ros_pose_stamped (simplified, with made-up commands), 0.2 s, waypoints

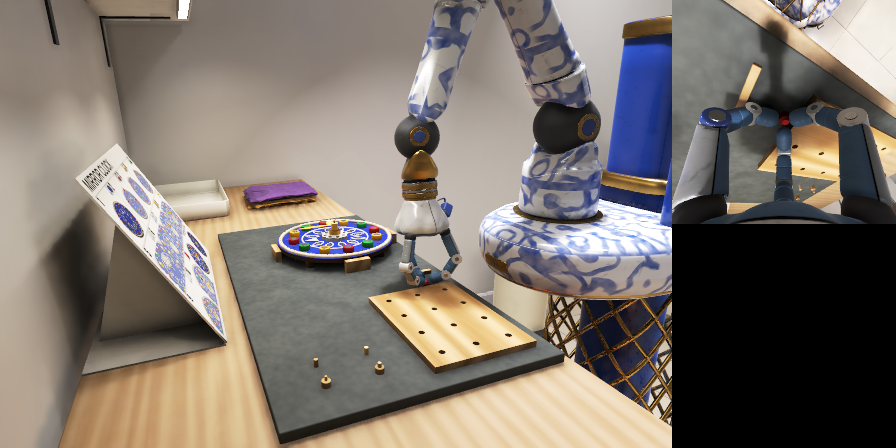R 372 32 844, 0 14 -99, -1 99 14, 15, tips 0 -15 133, 13 8 133, -13 8 133. Base. Camera 741 656 1176, -30 -91 -29, -94 33 -4
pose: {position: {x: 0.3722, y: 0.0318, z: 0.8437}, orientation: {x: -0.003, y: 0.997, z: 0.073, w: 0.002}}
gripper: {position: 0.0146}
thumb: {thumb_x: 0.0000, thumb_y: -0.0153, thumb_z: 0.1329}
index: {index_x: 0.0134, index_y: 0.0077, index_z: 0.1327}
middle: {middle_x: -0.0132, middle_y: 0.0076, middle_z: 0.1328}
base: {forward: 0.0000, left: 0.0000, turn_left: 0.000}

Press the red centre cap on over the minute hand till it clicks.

pose: {position: {x: 0.3721, y: 0.0317, z: 0.8404}, orientation: {x: -0.003, y: 0.997, z: 0.072, w: 0.003}}
gripper: {position: 0.0054}
thumb: {thumb_x: 0.0000, thumb_y: -0.0103, thumb_z: 0.1329}
index: {index_x: 0.0083, index_y: 0.0047, index_z: 0.1327}
middle: {middle_x: -0.0082, middle_y: 0.0046, middle_z: 0.1328}
base: {forward: -0.0001, left: -0.0002, turn_left: 0.000}
